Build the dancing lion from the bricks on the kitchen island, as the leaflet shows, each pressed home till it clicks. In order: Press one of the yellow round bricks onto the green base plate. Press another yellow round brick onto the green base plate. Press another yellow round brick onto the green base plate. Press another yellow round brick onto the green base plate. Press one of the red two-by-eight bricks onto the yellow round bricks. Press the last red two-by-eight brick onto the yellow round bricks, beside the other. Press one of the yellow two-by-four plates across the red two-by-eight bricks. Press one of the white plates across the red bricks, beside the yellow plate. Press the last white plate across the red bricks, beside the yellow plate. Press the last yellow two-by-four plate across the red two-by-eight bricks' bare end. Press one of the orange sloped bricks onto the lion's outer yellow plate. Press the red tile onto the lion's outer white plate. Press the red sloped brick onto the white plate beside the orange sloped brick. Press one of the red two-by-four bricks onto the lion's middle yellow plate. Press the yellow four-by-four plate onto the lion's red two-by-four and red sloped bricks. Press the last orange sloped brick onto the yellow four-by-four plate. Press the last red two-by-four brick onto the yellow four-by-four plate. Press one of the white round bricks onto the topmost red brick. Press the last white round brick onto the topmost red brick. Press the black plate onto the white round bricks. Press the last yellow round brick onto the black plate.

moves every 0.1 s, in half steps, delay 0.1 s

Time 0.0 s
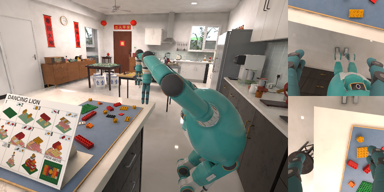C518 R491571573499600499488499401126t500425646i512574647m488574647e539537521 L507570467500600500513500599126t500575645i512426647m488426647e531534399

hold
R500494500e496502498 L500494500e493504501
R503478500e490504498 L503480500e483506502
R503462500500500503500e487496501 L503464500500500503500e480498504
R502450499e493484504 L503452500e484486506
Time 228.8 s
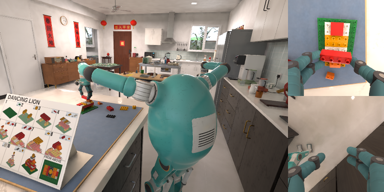C518 R652593628500600500589500546045t500468646i512530646m488531647e662534554 L388594535500600500412500548054t500536645i512462647m488467646e426538471

hold
hold
L503498492502500499500
L510498484505500496500
L519502476508500493500
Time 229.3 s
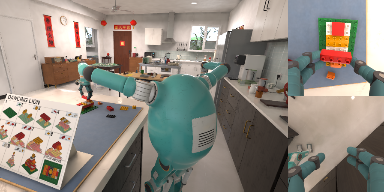C518 R652593628500600500589500546045t500468646i512530646m488531647e662534554 L389594534501600501413500548054t500536645i512462647m488467646e425538470

L531510468511500491500
L545518464514498488500
L558528460515498487500e488494410
L568536462517500486500
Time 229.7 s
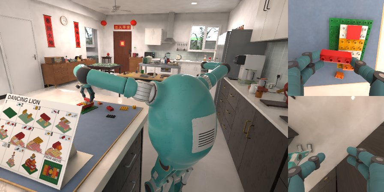C518 R652593628500600500589500546045t500468646i512530646m488531647e662534554 L397597528508599510412502548054t500536645i512462647m488467646e422538455

L572540467517500486500
L561534473515500487500
L550530478512500490500
L535522485509500492500
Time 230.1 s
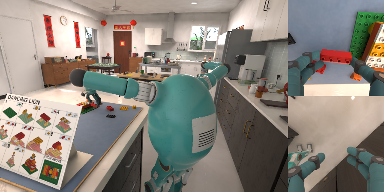C518 R652593627500600500589500546045t500468646i512530646m488531647e662534554 L411605521517596521413505548054t500536645i512462647m488467646e421538439

L523514490505500493500
L512506495
hold
hold
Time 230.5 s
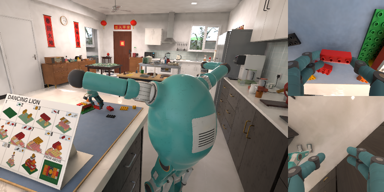C518 R652593628500600500589500546045t500468646i512530646m488531647e662534554 L416607519520595524413506548054t500536645i512462647m488467646e421538434

hold
L500510500
L500520500
L500528500
L498530501
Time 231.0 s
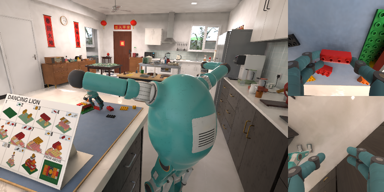C518 R652593628500600500589500546045t500468646i512530646m488531647e662534554 L416609519520595524413507548054t500536645i512462647m488467646e421539434

L499526498
L499518498
L500510500
L501506502
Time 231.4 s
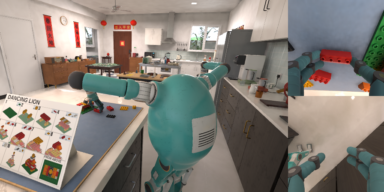C518 R652593628500600500589500546045t500468646i512530646m488531647e662534554 L415615519520595524413507548054t500536645i512462647m488467646e421540435

L500504500
hold
hold
hold
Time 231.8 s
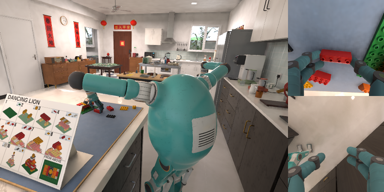C518 R652593628500600500589500546045t500468646i512530646m488531647e662534554 L415615519520595524413507548054t500536645i512462647m488467646e421541435

L500502500t500484497i500515497m500510498
L500500500t500499500i500501500m500500501
Lt500502500i500499500m500498500
L502498499t500503500i500498500m500497500
Lt500503500i500497500m500495500
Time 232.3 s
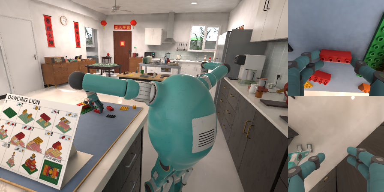C518 R652593628500600500589500546045t500468646i512530646m488531647e662534554 L415615519520595524413507548057t500538645i512460647m488467647e421541435

L500496500t500507500i500493500m500489500
L498490501500500503500t500508500i500492500m500489500
L501480502497500503500t500504500i500498500m500495500
L503474500492502507500t500503501i500499500m500496500
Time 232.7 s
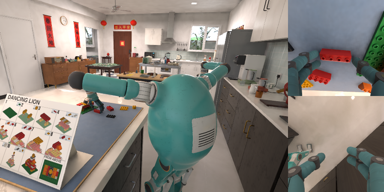C518 R652593628500600500589500546045t500468646i512530646m488531647e662534554 L415614519520595524413506548071t500544645i512454647m488458647e421540435

L503474503488504510500i500501500
L503478503483504514500
L501484504479504518500t500501500
L503488503479502518500
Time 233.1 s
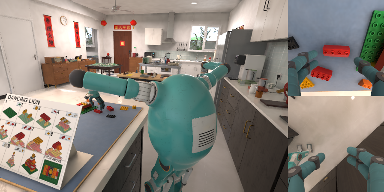C518 R652593627500600500589500546045t500468646i512530646m488531647e662534554 L416609519513598515413504550076t500547646i512454647m488454647e421538438

L503490503482502516500
L501494502488502510500
L500496500492502507500
L500498500495502504500
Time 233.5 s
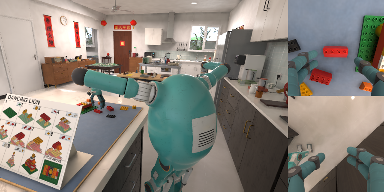C518 R652593628500600500589500546045t500468646i512530646m488531647e662534554 L416607519502600502414500551077t500547646i512454647m488454647e421537444

hold
hold
L502508499500498500500e501496502
L502516499500496500500e501496504
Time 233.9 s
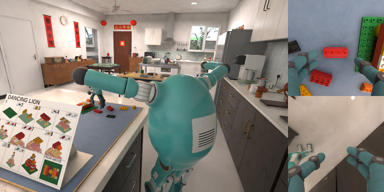C518 R652593628500600500589500546045t500468646i512530646m488531647e662534554 L416607519500600500414500552077t500547646i512454647m488454647e421537445

L502526499500496500500
L502536499499496498500
L500534500
L500528500500498500500t500496500i500504500m500504500
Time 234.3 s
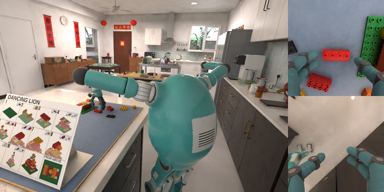C518 R652593628500600500589500546045t500468646i512530646m488531647e662534554 L416612519500600500413500549077t500547646i512454647m488454647e421538446

L500518500t500495500m500505500
L502510499i500504500
L500504500t500496500i500505500m500505500
Lt500496500i500505500m500505500
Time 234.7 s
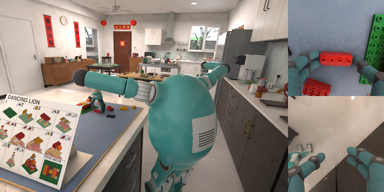C518 R652593628500600500589500546045t500468646i512530646m488531647e662534554 L416616519500600500412500548069t500543646i512457647m488458647e421539447

Lt500496500i500505500m500505500
Lt500495500i500505500m500505500
Lt500500499i500505500m500501500
Lt500495499i500504499m500504499
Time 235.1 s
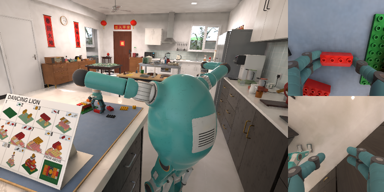C518 R652593628500600500589500546045t500468646i512530646m488531647e662534554 L416617519500600500412500548061t500540646i512462647m488462647e421539447

Lt500482497i500513498m500513498
Lt500469492i500521495m500522495
Lt500467490i500524494m500524494
L500494500t500467490i500526494m500526494
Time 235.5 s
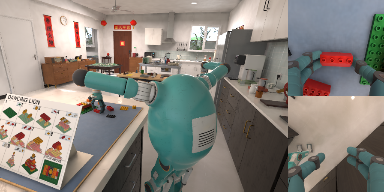C518 R652593628500600500589500546045t500468646i512530646m488531647e662534554 L416617519500600500413500548058t500538645i512463647m488463646e421539447

L498486501m500527494
L495474504
L488464508
L475450514
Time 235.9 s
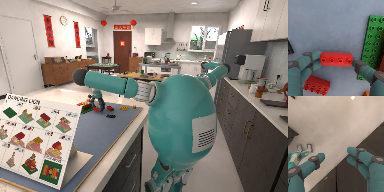C518 R652593628500600500589500546045t500468646i512530646m488531647e662534554 L415612520500600500413500548057t500538645i512463647m488463646e421538447

L462440520
L448436529
L436440537
L432454541500502500500
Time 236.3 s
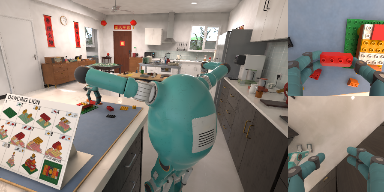C518 R652593627500600500589500546045t500468646i512530646m488531647e662534554 L406599525500600500413500548057t500538645i512463647m488463646e421536451

L432468541
L439486534
L450500528
L466508519
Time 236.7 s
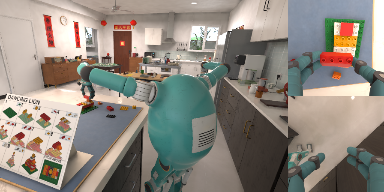C518 R652593628500600500589500546045t500468646i512530646m488531647e662534554 L392594533501600500413501549057t500538645i512463647m488463646e424537464

L481510509
L491508502
hold
L498500501501500502500
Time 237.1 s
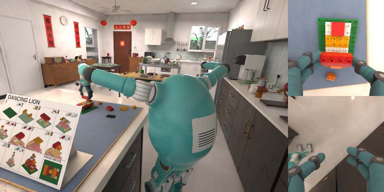C518 R652593628500600500589500546045t500468646i512530646m488531647e662534554 L389595535501600500413501549057t500538645i512463647m488463646e425539470

hold
L500500500
L499504498
L497510497
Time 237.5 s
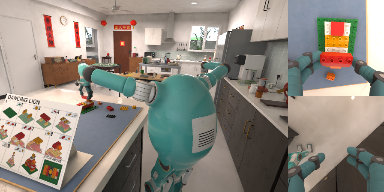C518 R652593628500600500589500546045t500468646i512530646m488531647e662534554 L389596535500600500413500549057t500538645i512463647m488463646e425539470

L497516497
L497522497
L499522498
L500520500
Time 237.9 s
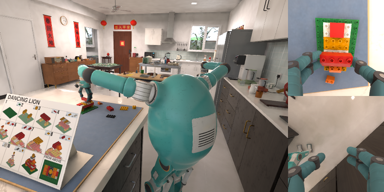C518 R652593628500600500589500546045t500468646i512530646m488531647e662534554 L388599534500600500413500549057t500538645i512463647m488463646e425541469

L501514502
L501508502
L500504503
hold
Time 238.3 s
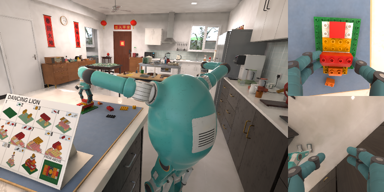C518 R652593628500600500589500546045t500468646i512530646m488531647e662534554 L388602535500600500413500549057t500538645i512463647m488463646e424542469

L500500500
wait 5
L501500502
hold
L501502502497500500500
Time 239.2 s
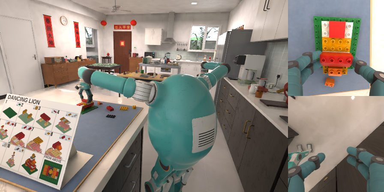C518 R652593628500600500589500546045t500468646i512530646m488531647e662534554 L388602535500600500413500549057t500538645i512463647m488463646e424542469

L501504502
L501508502
L500510500
L500510500
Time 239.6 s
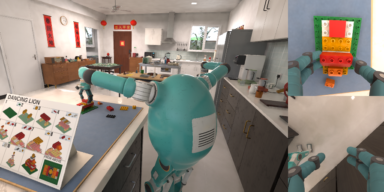C518 R652593628500600500589500546045t500468646i512530646m488531647e662534554 L388603535500600499413501549057t500538645i512463647m488463646e425543470

L500510500
L500510500
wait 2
L500514500
L500520500
L500526500
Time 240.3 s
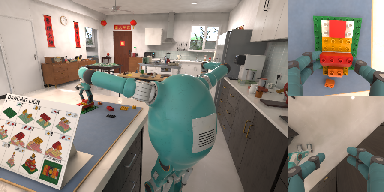C518 R652593627500600500589500546045t500468646i512530646m488531647e662534554 L388603535500600499413500549057t500537645i512463647m488463646e425543470

L500534500
L500534500
L500536500
L500534500
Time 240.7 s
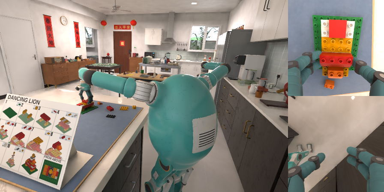C518 R653593627500600500589500546045t500468646i512530646m488531647e662534554 L388604535500600500413500549057t500538645i512464646m488464646e425543470

L500530500
L500522500
L500512500
L500510500
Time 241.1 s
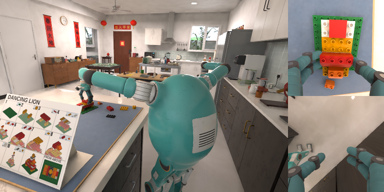C518 R652594627500600500589500546045t500468646i512530646m488531647e662534554 L388604535500600500413500549057t500538645i512464646m488464646e425543470

L500508500
hold
hold
hold
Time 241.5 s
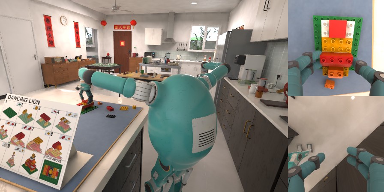C518 R652593627500600500589500546045t500468646i512530646m488531647e662534554 L388604535500600499413500549057t500538645i512464646m488464646e425543470

hold
Lt500475494i500520496m500520496
L500508500t500491499i500507499m500507499
L500506500t500501500i500499500m500499500
Lt500502500i500498500m500498500
L500502500t500503500i500497500m500497500
L499498498t500504500i500496500m500496500
L495488491t500508500i500492500m500492500
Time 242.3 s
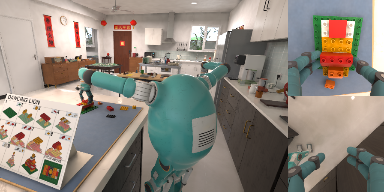C518 R652593628500600500589500546045t500468646i512530646m488531647e662534554 L388604535500600499413501549064t500541645i512461646m488461646e425543470

L492482478t500504500i500496500m500496500
L483482459t500503500i500496500m500496500
L474486440500502500500
L463494421
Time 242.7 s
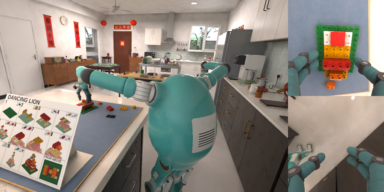C518 R652593628500600500589500546045t500468646i512530646m488531647e662534554 L385600529500600499413500549074t500546645i512455646m488455646e423541466

L457502408500502500500e489488430
L455504402500504497500
L457502402
L456506400500504500500
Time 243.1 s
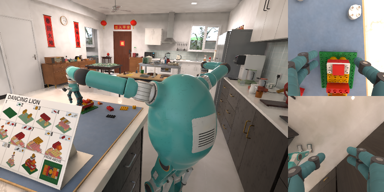C518 R652593627500600500589500546045t500468646i512530646m488531647e662534554 L376600509501600500414501551075t500547645i512454646m488455646e421539451

L455504402
L455504402500504500500
L455504402
L456504400500502500500
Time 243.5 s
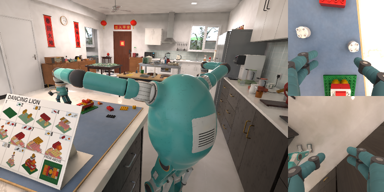C518 R652593628500600500589500546045t500468646i512530646m488531647e662534554 L366601487500600500416500554075t500547645i512454646m488455646e421539438

L456504403500504500500
L458508409
L463512418
L472516437498502501500
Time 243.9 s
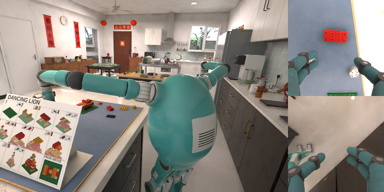C518 R652593627500600500589500546045t500468646i512530646m488531647e662534554 L356602467501600500417500555075t500547645i512454646m488455646e421539431

L480520456
L490520477
L496516493
L499510498500500500500
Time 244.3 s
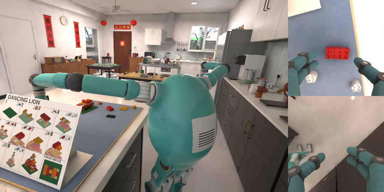C518 R652593627500600500589500546045t500468646i512530646m488531647e662534554 L353606458500600500417500556075t500547645i512454646m488455646e421541429

hold
hold
hold
L498506501
L498514504500502500500
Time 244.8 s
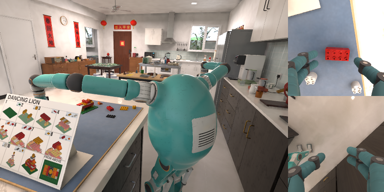C518 R652593628500600500589500546045t500468646i512530646m488531647e662534554 L353607458500600500417500556075t500547645i512454646m488455646e421542429

L498524507
L500530506
L500530503
L498526501t500495500i500505500m500505500
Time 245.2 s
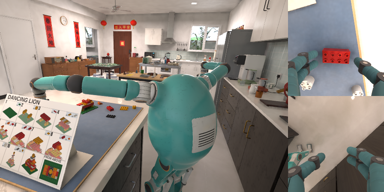C518 R652593628500600500589500546045t500468646i512530646m488531647e662534554 L352612459500600500418500557075t500547645i512454646m488455646e421544430

L500518500t500494500
L500510500i500505500m500506500
Lt500495500i500505500m500505500
Lt500495500i500505500m500505500
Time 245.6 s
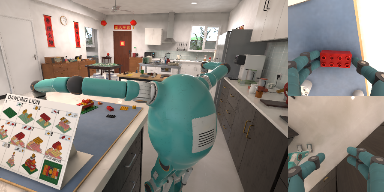C518 R652593628500600500589500546045t500468646i512530646m488531647e662534554 L352616459500600500418500557065t500541645i512459646m488460646e420546431

Lt500495500i500505500m500505500
Lt500499500i500501500m500501500
Lt500488498i500509499m500509499
Lt500476495i500518497m500518497
Lt500467491i500525495m500525495
hold
Lt500467490i500527494m500527494
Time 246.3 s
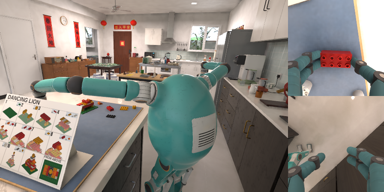C518 R652593628500600500589500546045t500468646i512530646m488531647e662534554 L352616459500600500418500557057t500537645i512462646m488463646e420546431

L500494500t500468490
L501488502
L504478507
L509468516500498500500
L520460533500492500500
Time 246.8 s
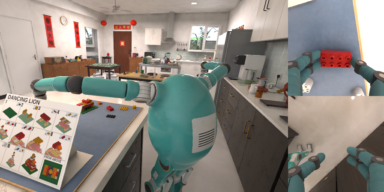C518 R652593628500600500589500546045t500468646i512530646m488531647e662534554 L353613460500600500418500557057t500537645i512463646m488463646e421545430

L532456546500490500500
L541456562500486500500
L549458574500484500500e504474505
L552460582500484500500e502474514
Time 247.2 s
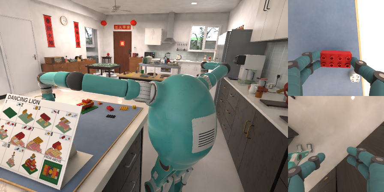C518 R652593627500600500589500546045t500468646i512530646m488531647e662534554 L359604470500600500414500551057t500537645i512463646m488463646e422540429

L553460579499482498500
L546466571499484498500
L538470559502488499500
L527480543502492499500
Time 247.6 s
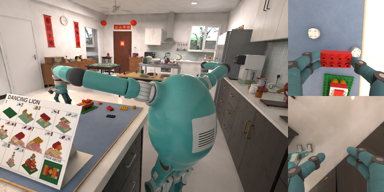C518 R652593628500600500589500546045t500468646i512530646m488531647e662534554 L370595486500600499408500539057t500537645i512463646m488463646e422535433

L518488527500494500500
L509494513
hold
hold
